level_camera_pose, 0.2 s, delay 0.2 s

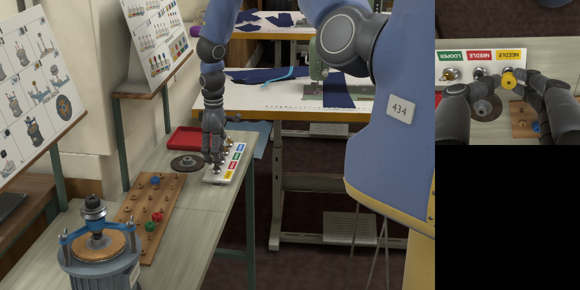R -38 857 1666, 0 100 1, -31 1 -95, 17, tips 0 -21 176, 15 19 178, -15 19 178. Base. Camera 936, -2 44 90, 100 4 0
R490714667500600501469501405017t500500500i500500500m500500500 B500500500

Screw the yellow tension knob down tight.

R491714666500600500410500456003t500523490i500483493m500483493
